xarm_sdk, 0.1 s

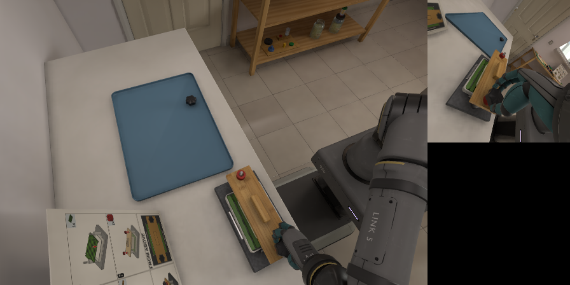R 471 110 129, 1 0 -100, -19 -98 0, 29, tips 4 19 103, 22 58 105, 6 62 105. Base. Camera 631 93 674, -20 -45 -87, -92 38 1
arm.set_servo_cartesian([470.8, 109.8, 128.8, -179.8, -0.5, -11.0])
arm.set_gripper_position(302)
arm.move_thumb(4.2, 18.8, 103.4)
arm.move_index(22.1, 57.8, 104.7)
arm.move_middle(6.2, 62.2, 105.2)
base.move(0.0, 0.0, 0.0)

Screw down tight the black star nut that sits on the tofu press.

arm.set_servo_cartesian([468.9, 108.1, 129.1, -179.9, 0.0, -21.4])
arm.set_gripper_position(147)
arm.move_thumb(19.1, 54.6, 88.6)
arm.move_index(18.1, 42.4, 99.8)
arm.move_middle(4.3, 43.1, 97.9)
